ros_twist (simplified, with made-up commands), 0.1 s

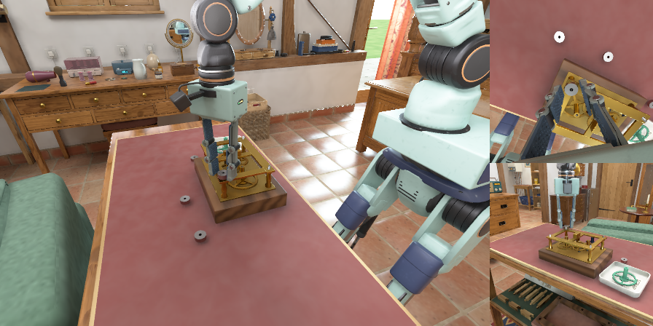R 559 -58 136, 0 0 -100, 65 -76 0, 34. Base. Camera 673 398 428, -29 -81 -52, -94 35 -1

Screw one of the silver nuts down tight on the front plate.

twist: {linear: {x: -0.002, y: -0.003, z: 0.000}, angular: {x: 0.00, y: 0.00, z: 2.22}}
gripper: {position: 0.034}
cmd_vel: {linear: {x: 0.000, y: 0.000}, angular: {z: 0.00}}
